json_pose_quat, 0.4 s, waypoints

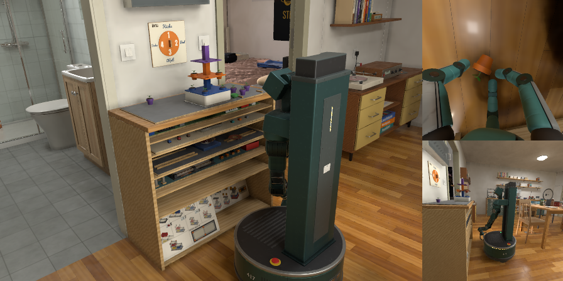R 251 -336 41, -15 17 -97, 46 88 9, 40, tips 0 -55 153, 12 7 153, -13 7 153. Base. Camera -844 1152 1307, 72 -59 -37, -65 -76 -4
{"arm": {"position": [0.251, -0.336, 0.041], "rotation": [0.094, -0.230, -0.966, -0.067], "gripper": 0.040, "thumb": [0.000, -0.055, 0.153], "index": [0.012, 0.007, 0.153], "middle": [-0.013, 0.007, 0.153]}, "base": [0.000, 0.000, 0.000]}

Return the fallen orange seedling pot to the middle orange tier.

{"arm": {"position": [0.251, -0.336, 0.028], "rotation": [0.093, -0.231, -0.966, -0.066], "thumb": [0.000, -0.056, 0.153]}}
